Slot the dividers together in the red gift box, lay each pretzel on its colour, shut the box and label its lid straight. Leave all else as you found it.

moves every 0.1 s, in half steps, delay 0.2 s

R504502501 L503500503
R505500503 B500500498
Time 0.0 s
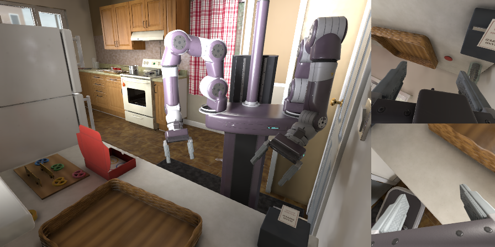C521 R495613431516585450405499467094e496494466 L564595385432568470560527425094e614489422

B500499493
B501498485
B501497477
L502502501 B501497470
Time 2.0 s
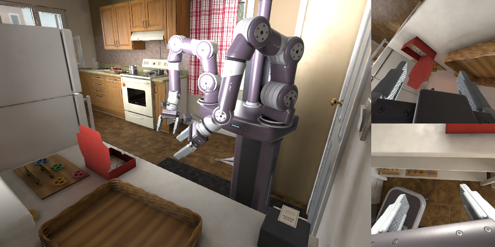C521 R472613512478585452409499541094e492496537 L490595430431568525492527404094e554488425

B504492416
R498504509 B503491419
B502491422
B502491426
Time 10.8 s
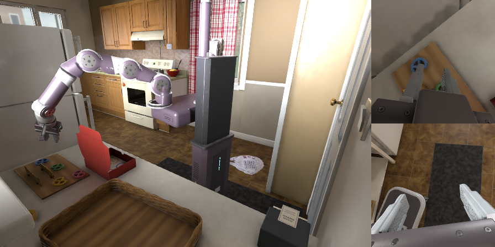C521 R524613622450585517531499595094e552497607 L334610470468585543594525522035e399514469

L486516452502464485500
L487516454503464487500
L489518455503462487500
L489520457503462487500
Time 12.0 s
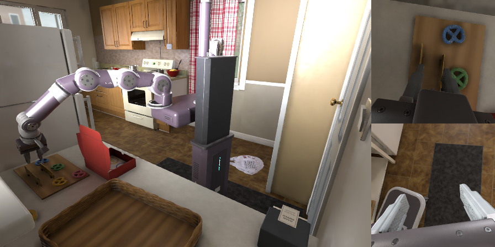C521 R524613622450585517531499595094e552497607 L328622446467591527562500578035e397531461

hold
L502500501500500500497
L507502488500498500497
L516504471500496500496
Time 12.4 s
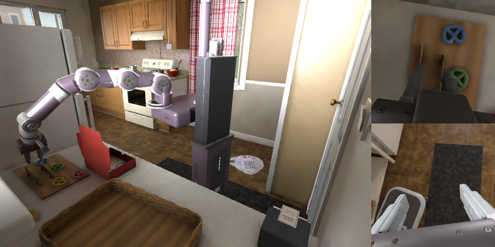C521 R524613622450585517531499595094e552497607 L328623446467591527562500578034e397531461

L529508450500494500500
R501502504 L534518438500494500492
L526540454
L512558483498498500500
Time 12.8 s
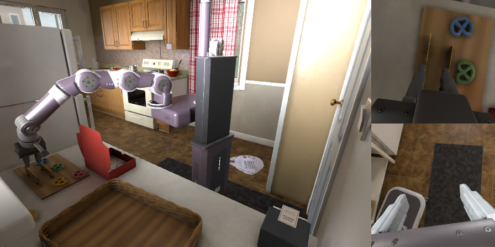C521 R524613622450585517531499595094e552497607 L332625436466590526559499580022e400533456

L504556501
L503542505
L505520505
L505506505
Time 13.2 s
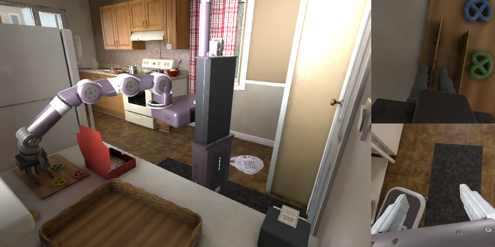C521 R524613622450585517531499595094e552497607 L333634433466591525559500581022e401542454

hold
L503500505500500500492
hold
L503498505500500500494
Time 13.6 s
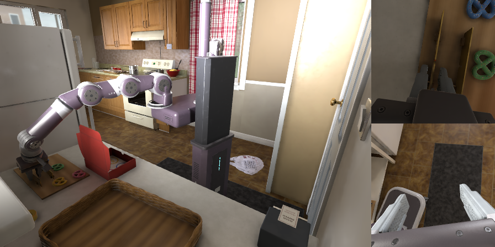C521 R525613622450585517531499595094e552497607 L334636433466591525559500581022e401544454

hold
L503498505500500500497
hold
L504496507500500500497
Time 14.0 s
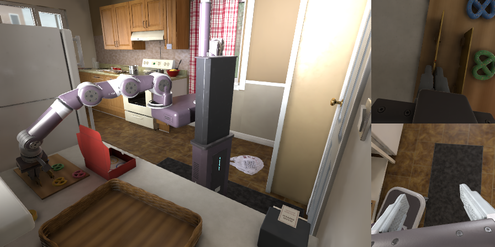C521 R524613622450585517531499595094e552497607 L334636433466591525559500581001e401544454

L503484505
L504468507
L506446515
L507426529498498500500
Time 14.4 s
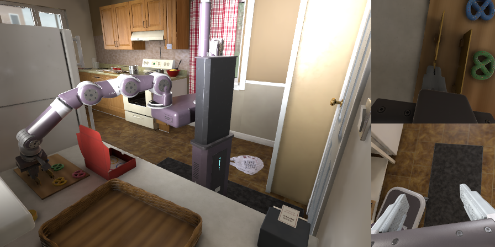C521 R524613622450585517531499595094e552497607 L334633434466591525559499581001e401541454

L512412549
L516406566500498498500
L521406575
L522410581502500500500
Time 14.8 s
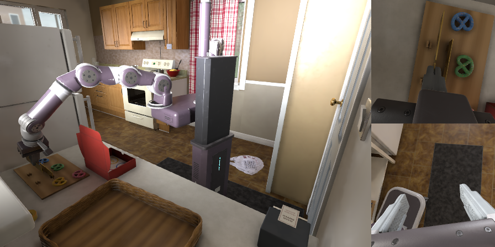C521 R524613622450585517531499595094e552497607 L335619440465591524558501582001e401526457

L529416584
L533418585502500501500
L541422585
L549426583502500501500
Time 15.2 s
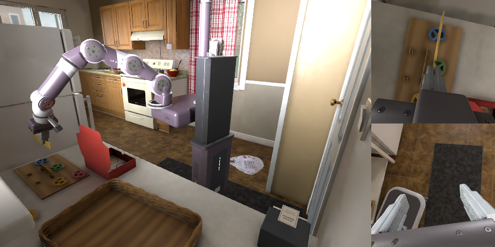C521 R524613622450585517531499595094e552497607 L341598457464590524557501582001e408498470

L563436581
L576448576502500501500
L593470561
L604492546500500498500
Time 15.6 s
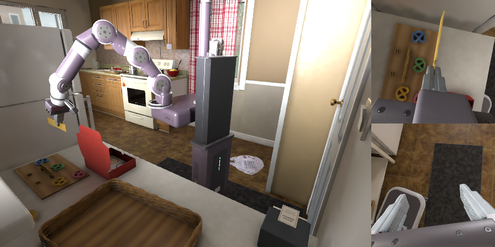C521 R524613622450585517531499595094e552497607 L351586471463590524556501583001e416485478

L611516524497500497500
L611536506497500495500e531492482
L607552490e515508468
L602562479499502494500
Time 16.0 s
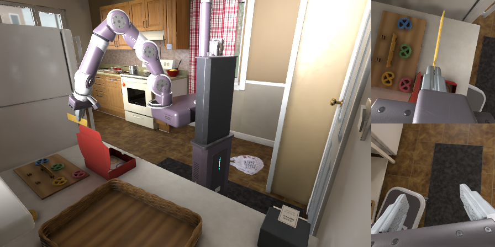C521 R525613622450585517531499595094e552497607 L373585478462590523556502583001e429475483

L595570468
L589574462
L585578459500502498500
L580582458
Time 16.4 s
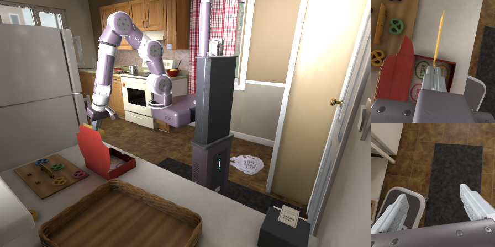C521 R524613622450585517531499595094e552497607 L393597473464591523556501583001e433478477

L570584458499502496500
L558582461500502498500
L539568476500502498500
L522548488
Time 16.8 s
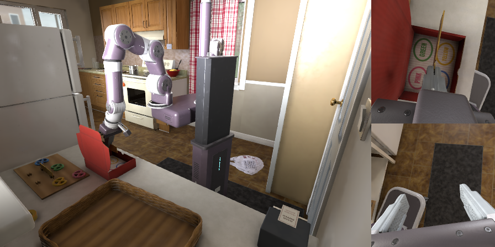C521 R525613622450585517531499595094e552497607 L408613464465591524558500582001e435490463

L510526498
hold
hold
hold
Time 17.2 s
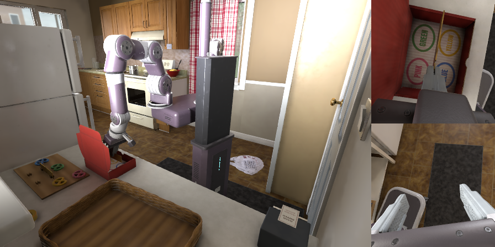C521 R524613622450585517531499595094e552497607 L412622461466591525558500581001e437500455

hold
L499502506500500500500
L500502508
L500502508
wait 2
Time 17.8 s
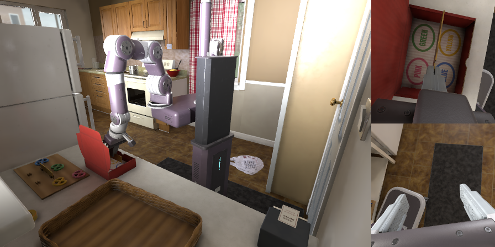C521 R524613622450585517531499595094e552497607 L412622461466591525558500581001e436500455

L495508512500500502500
L490518517502500501500
L491532515502500501500
L494544510
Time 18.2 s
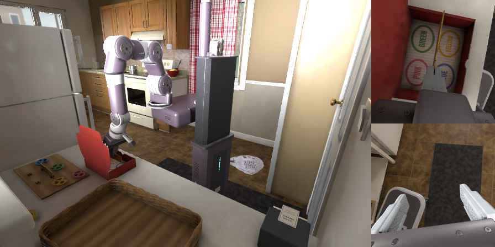C521 R524613622450585517531499595094e552497607 L411623462465590525558500581001e436500456

L499554506
L501554504
L501542504
L501528504498500500521
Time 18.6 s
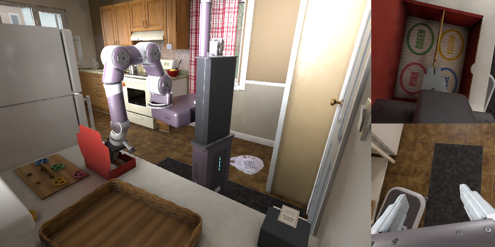C521 R524613622450585517531499595094e552497607 L410632463465590526558499581001e433509454

hold
L501504506500500500500
hold
hold
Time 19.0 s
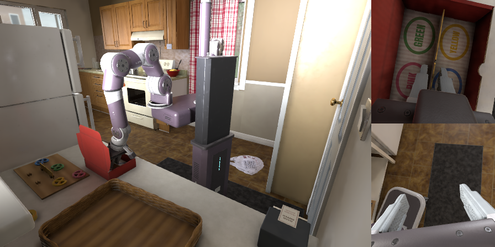C521 R524613622450585517531499595094e552497607 L410637463465590526558500581022e432515452

hold
L499484504
L499464504
L495436512
L484418520
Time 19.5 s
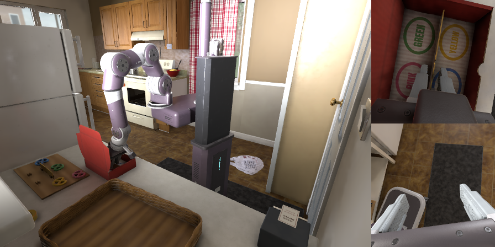C521 R524613622450585517531499595094e552497607 L410636463465590526558499581022e432514452

L464412538
L444418555502500501500
L427426565504500501500
L422430567504500501503
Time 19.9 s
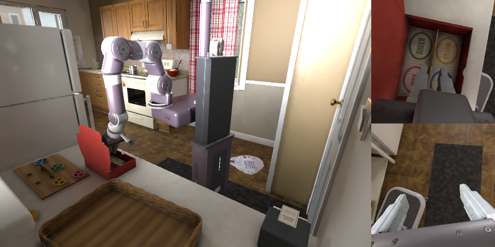C521 R525613622450585517531499595094e552497607 L407621466465590525558500581022e432499460

L416434562
L411436557504500501504
L404438544504500499500
L398444527502500500504
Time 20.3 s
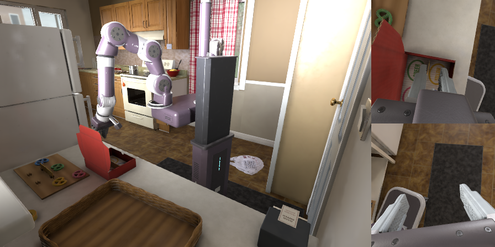C521 R524613622450585517531499595094e552497607 L389604479465590527558498582027e426484477

L395458499
L394474472500502500500
L406500443500504500500
L420524425498504500500
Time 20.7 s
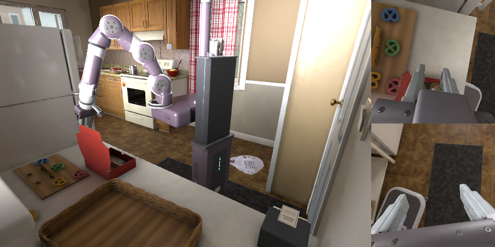C521 R524613622450585517531499595094e552497607 L371594482466590528558497581031e421481481

L436546415
L448560414499502502503
L456570414497500503500
L463576416
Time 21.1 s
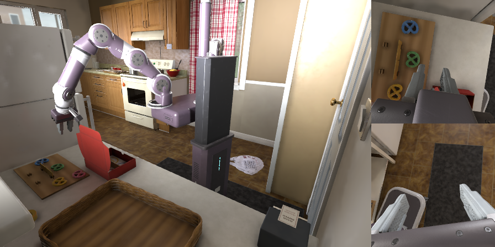C521 R524613622450585517531499595094e552497607 L354598468468591528560496580031e412491473

L467580426495496503500
L474582436
L483568457497496503500
L493548479
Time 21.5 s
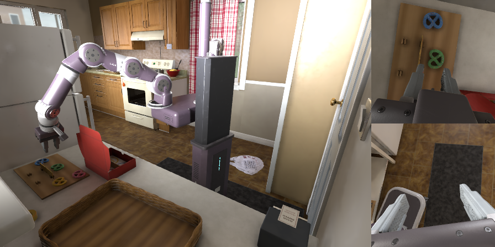C521 R524613622450585517531499595094e552497607 L345615449467591526560498580034e404513460

L499524494
hold
hold
L501502504
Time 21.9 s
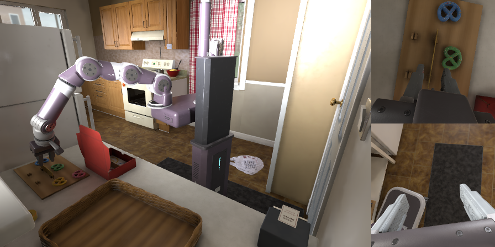C521 R524613622450585517531499595094e552497607 L343624444466591525559499581034e403520458

L501504504498500500494
L501514504
L501524504500500500492
L499542504500500500494
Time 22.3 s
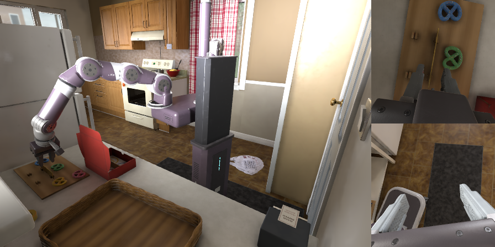C521 R524613622450585517531499595094e552497607 L343624444466591525559500581028e402520458

L499554504
L501550504
L503534503
L502514501
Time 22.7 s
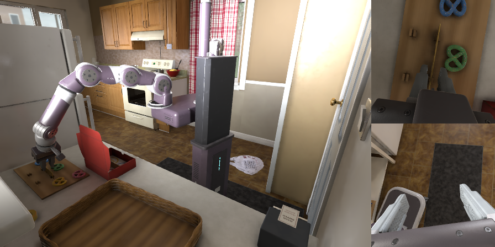C521 R524613622450585517531499595094e552497607 L343632444466591525559500581022e401527457

L503504503
hold
L501500504500498500492
hold
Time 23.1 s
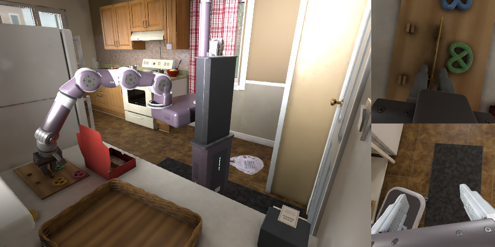C521 R524613622450585517531499595094e552497607 L343636444466591525559500581022e401530457

L501500504500500500494
hold
L501500504498500500497
hold
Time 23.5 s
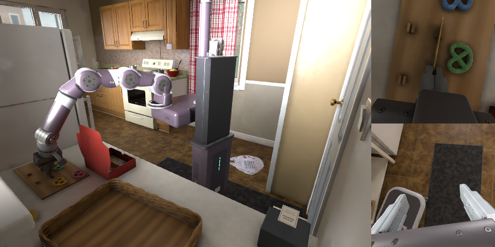C521 R524613622450585517531499595094e552497607 L343636444466591525558500581005e401530457

L501498506
L501486504
L501468504502500501497
L496444509504494501500
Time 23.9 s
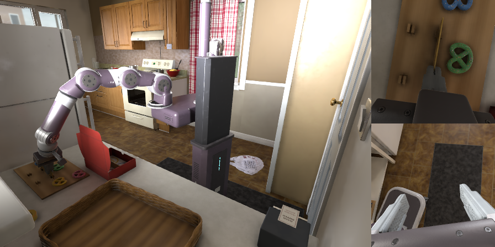C521 R524613622450585517531499595094e552497607 L343636444466591524558501581001e401530457

L488422519507486502500
L474410537511478503500
L462408555517472504500
L455418569522468505500
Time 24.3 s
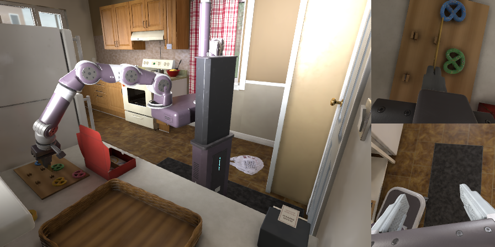C521 R524613622450585517531499595094e552497607 L341626445464590525554499584001e402521458

L457432575522466505500
L464446581521466503500
L475454584523466503500
L499466589521464501500
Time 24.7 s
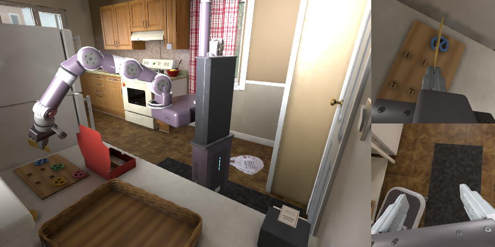C521 R524613622450585517531499595094e552497607 L333609457455585527534489593001e402509466

L522478591518464500500
L550492587516466498500
L569502580513470495500
L583512568509472494500
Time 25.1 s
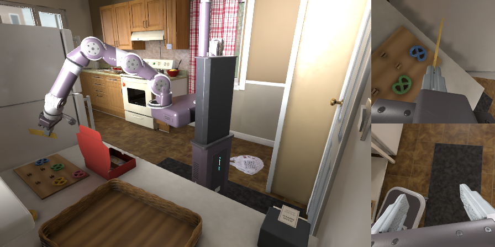C521 R524613622450585517531499595094e552497607 L331601475448581526510475596001e404500477

L591518560504472493500
L595520553500472492500
L598520548500470490500
L604522538498468490500
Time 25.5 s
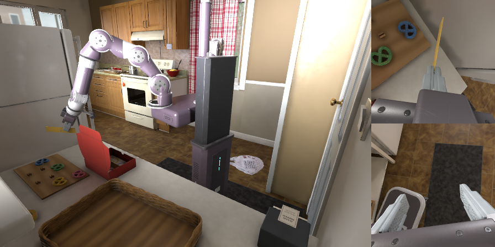C521 R524613622450585517531499595094e552497607 L347602489445581519488469594001e410493487

L608522527495466489500
L609522508493464487500
L609522490492464485500
L606522470490462486500
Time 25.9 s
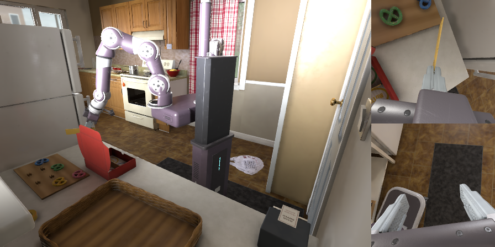C521 R524613622450585517531499595094e552497607 L369606496448585505465473590001e420490497

L601522450488462484500
L593524436486462485500
L589530427486462485500
L578544425486464487500
